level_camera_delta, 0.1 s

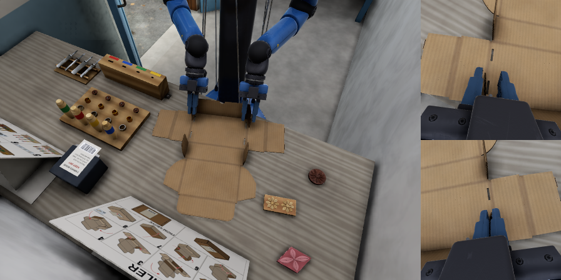R -75 704 546, -10 77 -63, -99 -1 15, 6. L 130 703 511, -11 77 -63, -98 0 18, 27. Base. Camera 770, -1 86 51, 100 1 0

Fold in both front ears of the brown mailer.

R499497501500502499522 L501498501500498501504 B500500500
